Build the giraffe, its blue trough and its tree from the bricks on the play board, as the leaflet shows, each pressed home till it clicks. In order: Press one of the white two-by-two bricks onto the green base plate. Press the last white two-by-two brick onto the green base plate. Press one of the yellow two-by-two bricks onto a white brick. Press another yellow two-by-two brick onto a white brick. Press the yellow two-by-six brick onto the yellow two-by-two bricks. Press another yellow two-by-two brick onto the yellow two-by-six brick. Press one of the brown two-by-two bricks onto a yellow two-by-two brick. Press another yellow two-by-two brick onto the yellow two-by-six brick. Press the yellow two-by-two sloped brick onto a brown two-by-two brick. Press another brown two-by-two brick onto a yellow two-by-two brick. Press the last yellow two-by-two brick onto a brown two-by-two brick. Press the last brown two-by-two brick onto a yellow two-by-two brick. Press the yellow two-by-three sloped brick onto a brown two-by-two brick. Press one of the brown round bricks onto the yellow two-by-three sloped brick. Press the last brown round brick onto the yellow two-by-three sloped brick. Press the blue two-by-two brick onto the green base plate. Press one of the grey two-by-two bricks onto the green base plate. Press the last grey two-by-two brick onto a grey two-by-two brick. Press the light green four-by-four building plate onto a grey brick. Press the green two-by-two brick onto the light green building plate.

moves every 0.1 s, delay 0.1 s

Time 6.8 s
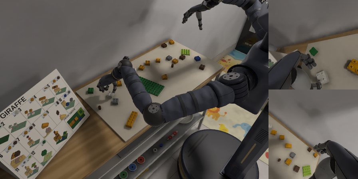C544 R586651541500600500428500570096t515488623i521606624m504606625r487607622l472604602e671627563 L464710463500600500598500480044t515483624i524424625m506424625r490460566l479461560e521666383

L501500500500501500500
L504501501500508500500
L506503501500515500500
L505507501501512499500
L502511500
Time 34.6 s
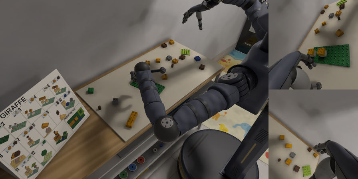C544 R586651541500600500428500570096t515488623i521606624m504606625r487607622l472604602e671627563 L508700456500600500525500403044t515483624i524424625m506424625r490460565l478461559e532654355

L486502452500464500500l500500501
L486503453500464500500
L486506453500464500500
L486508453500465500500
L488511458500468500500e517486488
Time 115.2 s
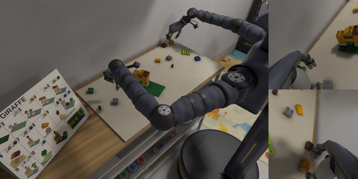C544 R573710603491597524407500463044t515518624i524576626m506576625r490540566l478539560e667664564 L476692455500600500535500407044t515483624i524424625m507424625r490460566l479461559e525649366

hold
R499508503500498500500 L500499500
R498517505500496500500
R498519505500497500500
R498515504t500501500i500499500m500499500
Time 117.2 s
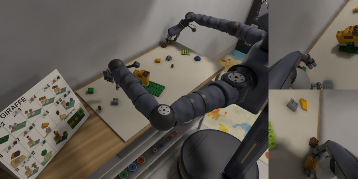C544 R572718605490597524409500459026t515526624i523566626m506566625r490540561l479540555e662668562 L475692455500600500535500406044t515483624i524424625m507424625r490460566l479461559e525649366

R497479492500498500500e504489503
R489474475500496500500t503528490r500501497l500501498e505488503
R480474456500494500500e503490502
R474476444500492500500e496492501
R473478441500491500500r499501499l500501498e491492500
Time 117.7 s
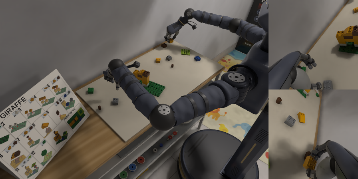C544 R564706589487596523413500452026t515526624i523566626m506566625r490541558l479541553e663663563 L476692455500600500535500406044t515483624i524424625m507424625r490460566l479461559e525649366

R472481439499491500500
R472481438499491500500
R472483438500490500500r500501499
R472484438500490500500
R472485438499491500500e470491491
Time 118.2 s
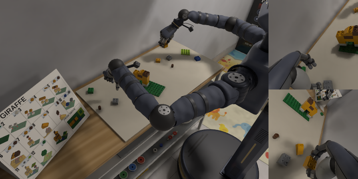C544 R549696555484596521422501437026t515526624i523566626m506566625r490542556l478541551e652660561 L475692455500600500535500406044t515483624i524424625m507424625r490460566l479461559e525649366

R472486438499491500500
R471487438500490500500
R471488438500490500500
R471488438500491501500
R472490438500491501500e460492474
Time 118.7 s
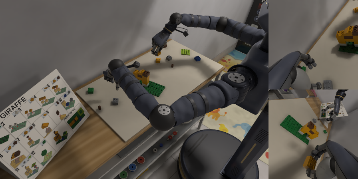C544 R533689521481597517435500424026t515526624i523566626m506566625r490542556l478541551e632656552 L475692455500600500535500406044t515483624i524424625m507424625r490460566l479461559e525649366

R472492437499490500500e461491470
R472493438499491500500e462493466
R474497444500492501500e466493466
R478501452500493501500e472489469
R486507468500495501500e483487480
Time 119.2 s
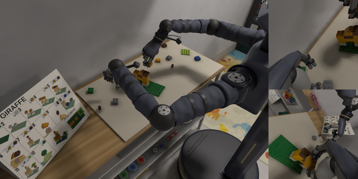C544 R520687492478597514447500415026t515526624i523566626m506566625r490542556l478541551e615652537 L475692455500600500535500406044t515483624i524424625m507424625r490460566l479461559e525649366

R493511483500497501500e492493490
R497508494e496497496
Re499499499
hold
hold
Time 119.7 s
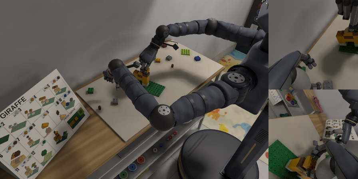C544 R517690485477596513450500413026t515526624i523566626m506566625r490542556l478541551e610649531 L475692455500600500535500406044t515483624i524424625m507424625r490460566l479461559e525649366

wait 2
R501502500
R502504500
R501505501500500499500
R500504501
R500503499
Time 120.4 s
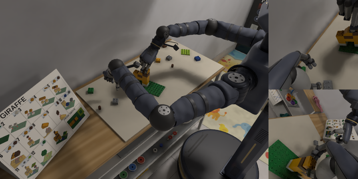C544 R517692486478597513450500413026t515526624i523566626m506566625r490542556l478541551e610650531 L475692455500600500535500406044t515483624i524424625m507424625r490460566l479461559e525649366

R501501498
R502501499
R502501501
R501501502
R500501502
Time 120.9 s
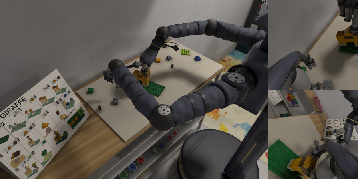C544 R518692485478597513450500413026t515526624i523566626m506567625r490542556l478541551e610650532 L475692455500600500535500406044t515483624i524424625m507424625r490460566l479461559e525649366

R499502501
hold
R500504500
R500507500
R500509501
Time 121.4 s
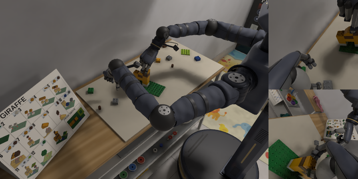C544 R518692485478597513450500413026t515526624i523566626m506566625r490542556l478541551e610650532 L476692455500600500535500406044t515483624i524424625m507424625r490460566l479461559e525649366

R499510501
hold
hold
hold
R499504501t501515496i499493498m500493498
R499501501t500501500i500500501m500500501
